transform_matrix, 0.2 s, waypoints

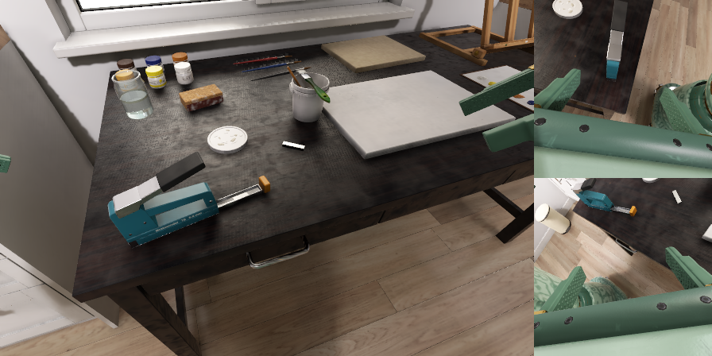R 415 -341 981, 37 66 -66, 72 -65 -24, 110. L 516 200 934, 10 -76 -65, -99 -11 -3, 110. Camera 253 -26 1148, 66 -22 -72, -32 -95 0
right matrix: 0.580 0.724 0.373 0.415 0.388 -0.648 0.656 -0.341 0.717 -0.235 -0.656 0.981; gripper: 0.110
left matrix: 0.045 -0.994 0.101 0.516 -0.646 -0.106 -0.756 0.200 0.762 -0.031 -0.647 0.934; gripper: 0.110

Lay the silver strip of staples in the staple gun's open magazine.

right matrix: 0.579 0.725 0.373 0.415 0.388 -0.647 0.656 -0.341 0.717 -0.235 -0.656 0.961
left matrix: 0.044 -0.994 0.100 0.515 -0.646 -0.105 -0.756 0.200 0.762 -0.031 -0.647 0.913
